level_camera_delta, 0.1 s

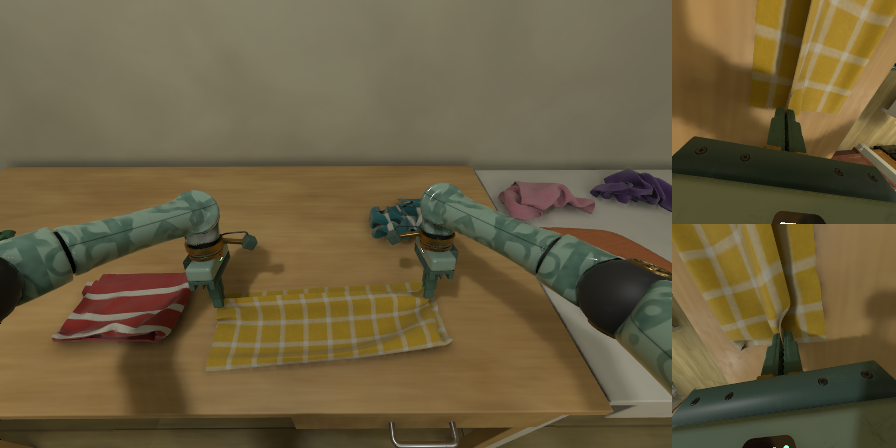R 205 570 359, 1 95 -32, -4 32 95, 3. L -254 569 334, 2 95 -31, 5 -31 -95, 2. Base. Head 0 45. Camera 1409, 0 71 71, 100 0 0

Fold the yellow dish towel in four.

R501510511502500500503 L500509511502500500501 B500500500 E500500
